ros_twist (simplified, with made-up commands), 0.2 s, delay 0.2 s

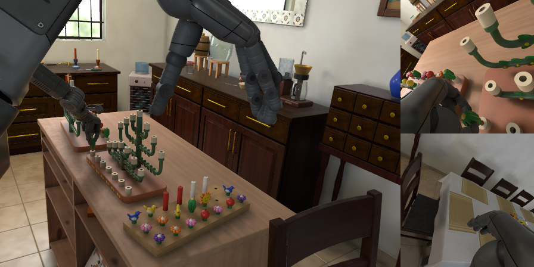R 438 -319 535, 0 0 -100, 100 0 0, 96, tips 15 -12 123, 21 106 124, 4 106 125, -13 107 122, -28 104 102. L 193 697 95, -1 1 -100, -46 -89 0, 9, tips 16 -30 124, 16 -63 125, 7 -45 63, -10 -43 56, -22 -42 51. Base. Camera 352 -688 637, 19 92 -34, 98 -17 8

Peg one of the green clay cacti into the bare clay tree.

right_twist: {linear: {x: 0.000, y: 0.000, z: 0.000}, angular: {x: 0.00, y: 0.00, z: 0.00}}
right_gripper: {position: 0.096}
right_thumb: {thumb_x: 0.000, thumb_y: 0.000, thumb_z: 0.000}
right_index: {index_x: 0.000, index_y: 0.000, index_z: 0.000}
right_middle: {middle_x: 0.000, middle_y: 0.000, middle_z: 0.000}
right_ring: {ring_x: 0.000, ring_y: 0.000, ring_z: 0.000}
right_little: {little_x: 0.000, little_y: 0.000, little_z: 0.000}
left_twist: {linear: {x: 0.001, y: 0.002, z: -0.023}, angular: {x: 0.00, y: 0.00, z: 0.00}}
left_gripper: {position: 0.000}
left_thumb: {thumb_x: 0.000, thumb_y: 0.000, thumb_z: 0.000}
left_index: {index_x: 0.000, index_y: 0.000, index_z: 0.000}
left_middle: {middle_x: 0.000, middle_y: 0.000, middle_z: 0.000}
left_ring: {ring_x: 0.000, ring_y: 0.000, ring_z: 0.000}
left_little: {little_x: 0.000, little_y: 0.000, little_z: 0.000}
cmd_vel: {linear: {x: 0.000, y: 0.000}, angular: {z: 0.00}}
